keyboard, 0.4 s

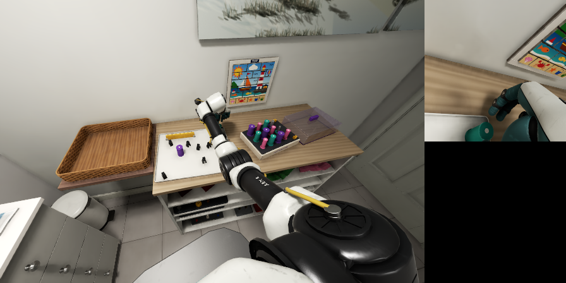R 42 554 679, 0 100 0, 32 0 95, 36, tips 15 22 124, 23 73 125, 6 73 125, -10 40 66, -21 39 59. Base. Head -29 46. Camera 640, 0 73 69, 100 0 0

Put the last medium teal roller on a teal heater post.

> a1 f22 z4 thumb 0 -1 0 index 0 1 0 middle 0 1 0
